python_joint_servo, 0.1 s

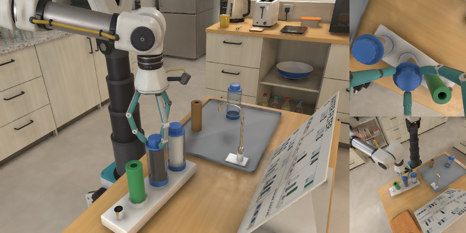R joints 74 70 -90 101 -99 77 -60, 453 -346 188, 0 0 -100, 3 -100 0, 48, tips 0 -31 200, 26 15 199, -26 15 199. Torso joints 486. Base. Camera 864 -853 609, -50 72 -48, 83 55 -3
arm.servo_j([1.290, 1.216, -1.566, 1.760, -1.726, 1.338, -1.042])
arm.gripper.move(0.048)
arm.move_thumb(0.000, -0.031, 0.200)
arm.move_index(0.026, 0.015, 0.199)
arm.move_middle(-0.026, 0.015, 0.199)
torso.move(0.486)
base.move(0.000, 0.000, 0.000)

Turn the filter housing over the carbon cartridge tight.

arm.servo_j([1.295, 1.217, -1.571, 1.760, -1.725, 1.336, -1.636])
arm.move_index(0.026, 0.014, 0.199)
arm.move_middle(-0.027, 0.014, 0.199)
